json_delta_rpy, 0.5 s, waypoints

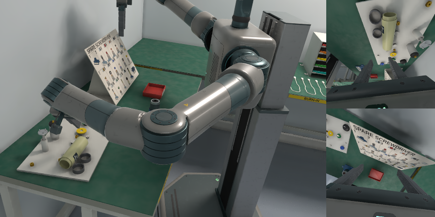R 507 -361 327, 0 0 -100, 0 -100 0, 128. L 598 193 126, -17 -60 -78, 98 -20 -6, 59. Camera 440 1066 701, -10 -87 -49, -99 7 8

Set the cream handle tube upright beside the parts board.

{"right": {"position": {"x": 0.2, "y": 0.3, "z": 0.0}}, "left": {"position": {"x": 53.0, "y": 57.3, "z": -30.8}, "rotation": {"roll": -6.8, "pitch": -1.9, "yaw": -3.6}}}
